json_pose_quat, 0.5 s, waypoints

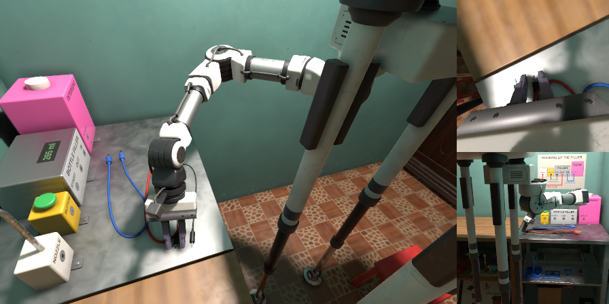R 114 485 22, -44 8 -90, 21 98 -1, 22. Base. Camera -179 468 550, 71 -26 -65, -31 -95 4
{"arm": {"position": [0.114, 0.485, 0.022], "rotation": [0.227, -0.104, -0.968, -0.019], "gripper": 0.022}, "base": [0.000, 0.000, 0.000]}

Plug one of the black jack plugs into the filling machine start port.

{"arm": {"position": [0.143, 0.479, 0.016], "rotation": [0.227, -0.105, -0.968, -0.020]}}
